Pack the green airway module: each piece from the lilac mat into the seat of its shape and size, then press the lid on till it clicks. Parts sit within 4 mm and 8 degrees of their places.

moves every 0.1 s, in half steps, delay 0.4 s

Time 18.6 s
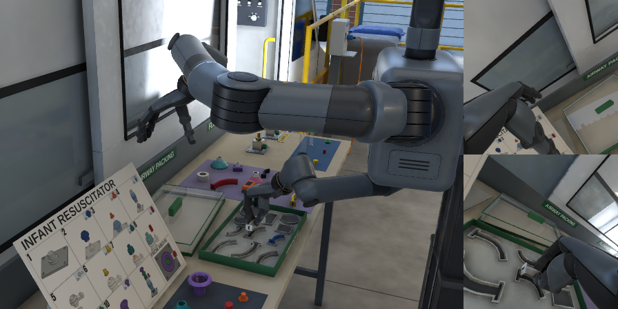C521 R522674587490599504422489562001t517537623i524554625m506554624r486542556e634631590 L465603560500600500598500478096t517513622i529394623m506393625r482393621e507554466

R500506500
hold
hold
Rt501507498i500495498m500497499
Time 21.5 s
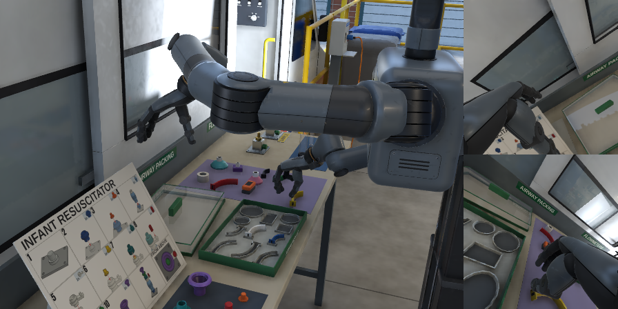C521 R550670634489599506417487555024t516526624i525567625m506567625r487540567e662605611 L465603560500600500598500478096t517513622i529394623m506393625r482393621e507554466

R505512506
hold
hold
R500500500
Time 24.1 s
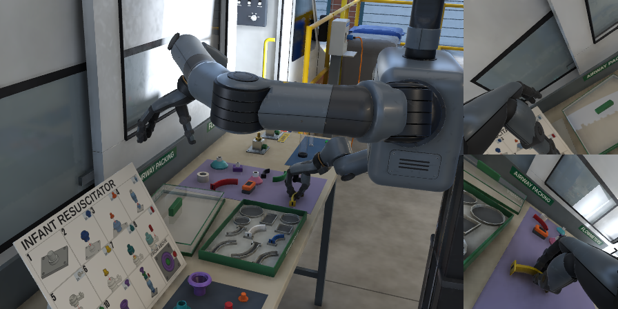C521 R558679647489599508417486554003t516536623i524556625m506555625r487540561e664603610 L465603560500600500598500478096t517513622i529394623m506393625r482393621e507554466

R442480421500508500500e467552482
R433492410500508500500e455568471
R433498410500508500500r500501499e447570468
R435500409500508500500e439570465
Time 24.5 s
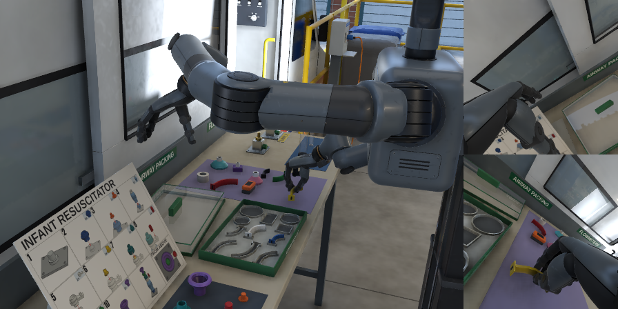C521 R555672644489599508417487554003t516536623i524555625m506555625r487540558e665601612 L465603560500600500598500478096t517513622i529394623m506393625r482393621e507554466

R435500409500508500500e435566462
R435498409498508501500e429560458
R436498411498508501500e426552456
R436500411500510500500e422548453
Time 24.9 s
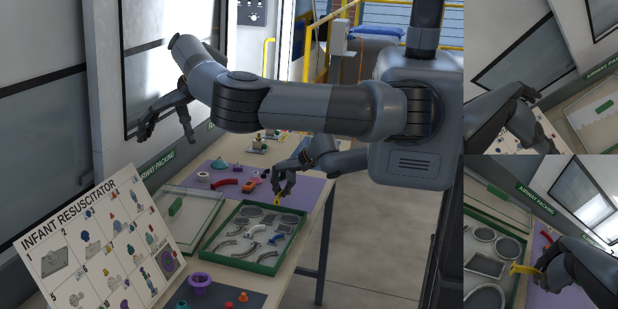C521 R542670626490599509421487559003t516536623i524555625m506555625r487541557e656614607 L465603560500600500598500478096t517513622i529394623m506393625r482393621e507553466

R435500411500510500500e420540452
R435500409500508500500e412532469
R435500409498508501500e407524487
R435500411498508501500e399518502
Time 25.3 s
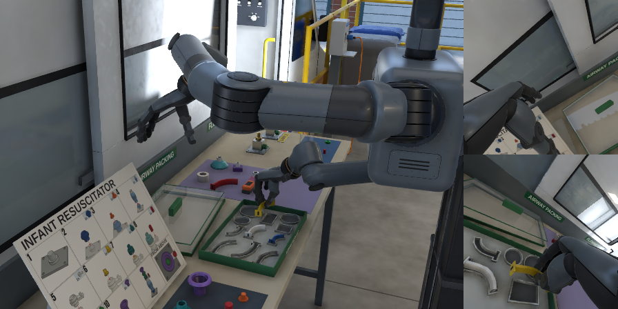C521 R528670607490599509425487565003t516536623i524555625m506555625r487542557e641627598 L465603560500600500598500478096t517513622i529394623m506393625r482393621e507554466

R438500412499508498500e392510510
R447502426499506498500e399502511
R456506439500506500500e417496506
R469512459e443496505
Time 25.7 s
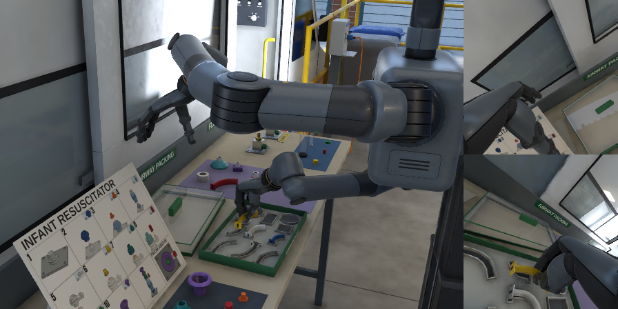C521 R514670588491599510430487570003t516536623i524555625m506555625r487542557e622634591 L465603560500600500598500478096t517513622i529394623m506393625r482393621e507553466

R484514476e469496504
R497512493e488498503
R500504500498500501500
hold
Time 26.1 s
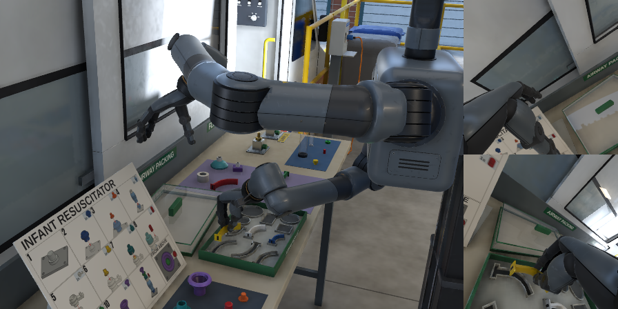C521 R503671571492599510434487574003t516536623i524555625m506555625r487542557e601635592 L465603560500600500598500478096t517513622i529394623m506393625r482393621e507553466

hold
hold
R500508500499502503500e498500505
R500518500495504504500e499498512
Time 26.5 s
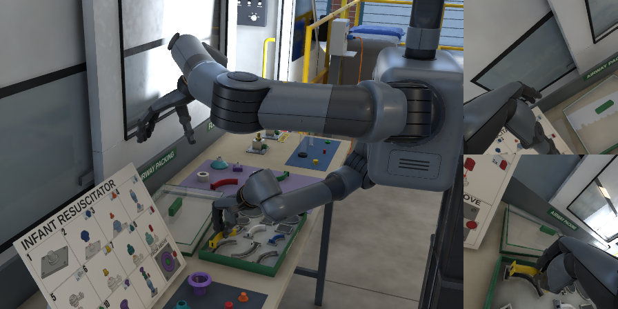C521 R500673568492599510434488574003t516536623i524555625m506555625r487542557e597634593 L465603560500600500598500478096t517513622i529394623m506393625r482393621e507554466

R500520500e496498515
R500518500e493496514
R500516500e495498509
R500512500
